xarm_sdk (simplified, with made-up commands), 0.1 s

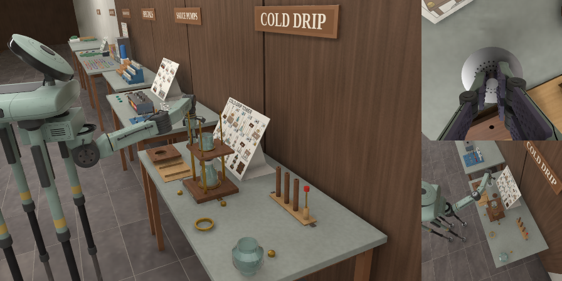R 706 476 87, 0 0 -100, -23 -97 0, 12. Base. Camera 652 -1430 854, 8 92 -38, 99 -11 -7
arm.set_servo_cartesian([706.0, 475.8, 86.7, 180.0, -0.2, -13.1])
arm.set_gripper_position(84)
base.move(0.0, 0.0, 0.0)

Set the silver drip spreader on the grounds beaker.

arm.set_servo_cartesian([713.2, 456.5, 130.7, 179.2, 0.2, -13.1])
arm.set_gripper_position(48)
base.move(0.0, -0.1, 0.0)
